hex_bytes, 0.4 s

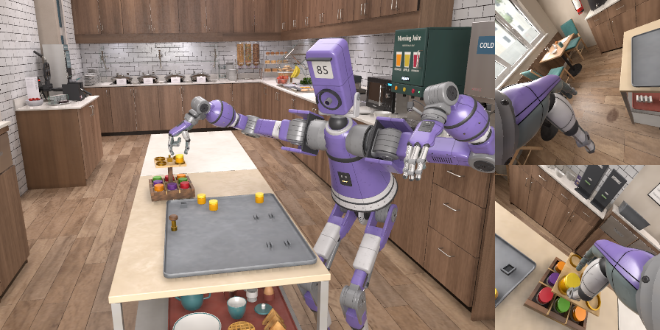R -306 434 1799, -1 100 -2, -96 -1 -26, 26, tips 15 18 124, 15 75 126, 7 44 74, -10 40 66. L 457 332 1119, 0 100 0, 65 0 76, 96, tips 15 12 123, 21 -106 124, 4 -106 125, -13 -107 122. Base. Camera 632, 0 27 96, 100 2 0

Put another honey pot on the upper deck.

96277067A800800800BA4800800800800800800800800800800800800800800800800800800000800800800800800800800800800800800800800800800
